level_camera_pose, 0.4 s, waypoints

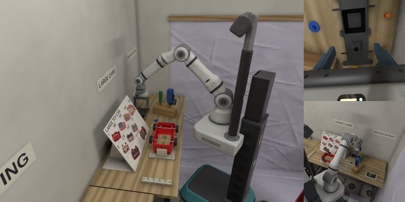R -95 772 1438, 1 100 0, -99 1 17, 84. Camera 867, -1 45 89, 100 2 0
R476693609501600500401501517084

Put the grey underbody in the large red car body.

R475709611500600500401500517084
